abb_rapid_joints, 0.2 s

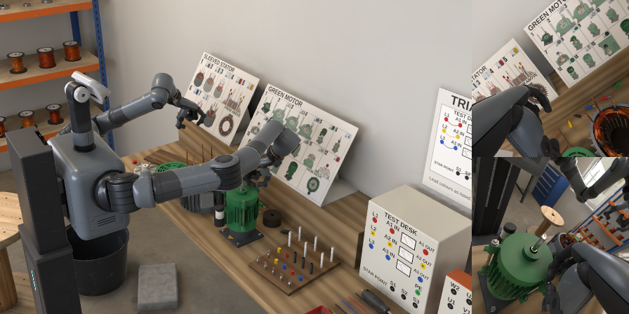R joints 89 42 -79 59 135 -89 -91, 617 -100 184, 0 0 -100, -56 83 0, 0, tips 17 34 108, 25 55 109, 6 44 72, -13 40 64. L joints 34 62 -12 128 53 -100 52, 545 260 289, -1 0 -100, -99 -11 1, 28, tips 17 -16 108, 27 -78 109, 6 -44 75, -13 -40 66. Torso joints 610. Base. Camera -402 -1595 1292, 46 74 -48, 85 -53 0
T_ROB_R: MoveAbsJ [88.6,41.8,-78.7,59.1,134.7,-88.5,-90.5], vmax, fine, tool0;
T_ROB_R: g_MoveTo 0.0;
T_ROB_R: Set_thumb [17.2,34.0,107.6];
T_ROB_R: Set_index [24.6,54.6,109.4];
T_ROB_R: Set_middle [5.6,43.8,72.0];
T_ROB_R: Set_ring [-13.2,40.4,64.0];
T_ROB_L: MoveAbsJ [34.2,61.6,-12.1,127.8,53.0,-100.4,51.9], vmax, fine, tool0;
T_ROB_L: g_MoveTo 28.4;
T_ROB_L: Set_thumb [16.9,-15.7,107.7];
T_ROB_L: Set_index [26.8,-77.5,109.4];
T_ROB_L: Set_middle [5.6,-43.7,74.6];
T_ROB_L: Set_ring [-13.1,-40.5,66.3];
Set_torso [609.8];
Set_base [0.0,0.0,0.0];

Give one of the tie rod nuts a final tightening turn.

T_ROB_R: MoveAbsJ [89.2,48.5,-82.0,68.5,136.6,-76.7,-78.6], vmax, fine, tool0;
T_ROB_R: g_MoveTo 0.2;
T_ROB_R: Set_thumb [20.0,50.2,99.1];
T_ROB_R: Set_index [23.5,40.1,98.9];
T_ROB_R: Set_middle [5.6,43.8,69.0];
T_ROB_R: Set_ring [-13.2,40.4,60.9];
T_ROB_L: MoveAbsJ [34.1,61.6,-12.2,127.9,52.9,-100.4,52.0], vmax, fine, tool0;
T_ROB_L: g_MoveTo 28.6;
T_ROB_L: Set_thumb [17.0,-15.7,107.7];
T_ROB_L: Set_index [26.9,-77.9,109.3];
T_ROB_L: Set_middle [5.6,-43.9,74.4];
T_ROB_L: Set_ring [-13.3,-40.6,66.0];
Set_torso [610.9];
